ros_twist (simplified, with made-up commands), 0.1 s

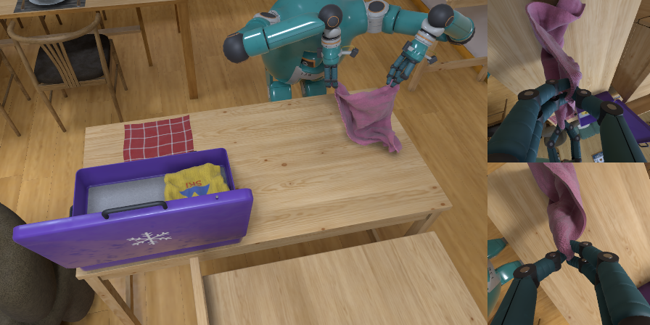R 447 -86 248, 18 16 -97, 87 -48 8, 0, tips 0 -9 146, 12 5 148, -12 3 146. L 499 110 262, 19 -47 -86, 92 -21 32, 0, tips 0 7 145, 12 -4 146, -12 -3 147. Base. Camera 1362 -614 1097, -60 14 -79, 22 98 1

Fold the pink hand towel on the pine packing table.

right_twist: {linear: {x: 0.034, y: -0.088, z: 0.084}, angular: {x: -0.02, y: -0.24, z: 0.39}}
right_gripper: {position: 0.000}
right_thumb: {thumb_x: 0.000, thumb_y: 0.000, thumb_z: 0.000}
right_index: {index_x: 0.000, index_y: 0.000, index_z: 0.000}
right_middle: {middle_x: 0.000, middle_y: 0.000, middle_z: 0.000}
left_twist: {linear: {x: -0.001, y: -0.029, z: 0.063}, angular: {x: -0.02, y: -0.07, z: 0.31}}
left_gripper: {position: 0.000}
left_thumb: {thumb_x: 0.000, thumb_y: 0.000, thumb_z: 0.000}
left_index: {index_x: 0.000, index_y: 0.000, index_z: 0.000}
left_middle: {middle_x: 0.000, middle_y: 0.000, middle_z: 0.000}
cmd_vel: {linear: {x: 0.000, y: 0.000}, angular: {z: 0.00}}
